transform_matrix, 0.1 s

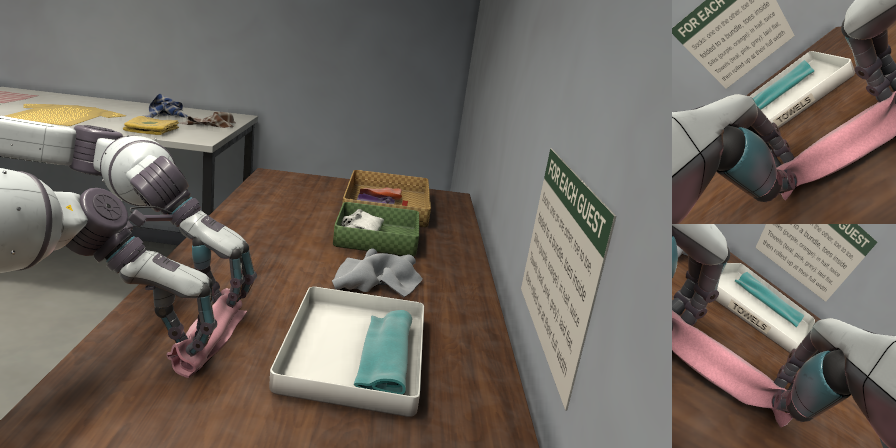R 901 -28 848, 18 -1 -98, 98 5 18, 0, tips 23 44 154, 30 67 155, 5 63 155. L 908 152 846, 18 -1 -98, -98 9 -17, 9, tips 23 -39 154, 30 -69 155, 6 -69 155. Base. Camera 1219 -923 1402, -10 94 -33, 99 14 9
right matrix: -0.043 0.982 0.183 0.901 0.999 0.045 -0.010 -0.028 -0.018 0.183 -0.983 0.848; gripper: 0.000; thumb: 0.023 0.044 0.154; index: 0.030 0.067 0.155; middle: 0.005 0.063 0.155
left matrix: -0.090 -0.980 0.175 0.908 -0.996 0.090 -0.007 0.152 -0.009 -0.175 -0.985 0.846; gripper: 0.009; thumb: 0.023 -0.039 0.154; index: 0.030 -0.069 0.155; middle: 0.006 -0.069 0.155
base: 0.000 0.000 0.000

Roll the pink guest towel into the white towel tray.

right matrix: -0.042 0.983 0.180 0.903 0.999 0.044 -0.007 -0.028 -0.015 0.179 -0.984 0.858; thumb: 0.023 0.058 0.149; index: 0.029 0.056 0.151; middle: 0.006 0.057 0.152
left matrix: -0.090 -0.981 0.174 0.909 -0.996 0.091 -0.007 0.151 -0.009 -0.174 -0.985 0.857; gripper: 0.000; thumb: 0.023 -0.054 0.149; index: 0.029 -0.061 0.151; middle: 0.006 -0.063 0.153
